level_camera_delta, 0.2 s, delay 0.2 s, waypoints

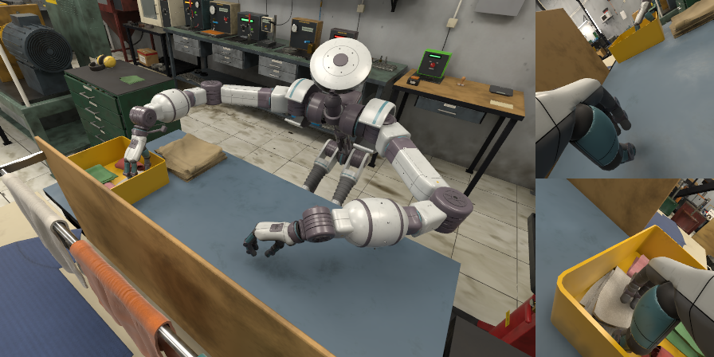R -527 775 1009, 1 100 4, -35 4 -94, 49, tips 21 23 153, 30 93 155, 5 92 155. L 21 760 592, -20 98 5, 96 21 -20, 24, tips 22 -36 153, 30 -80 154, 6 -81 154. Base. Camera 825, 3 61 79, 100 -5 0

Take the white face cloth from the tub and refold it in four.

R500505500499500500501t500500500i500499500 L500500500500500500501t499500500i500500500m500500500 B500500500
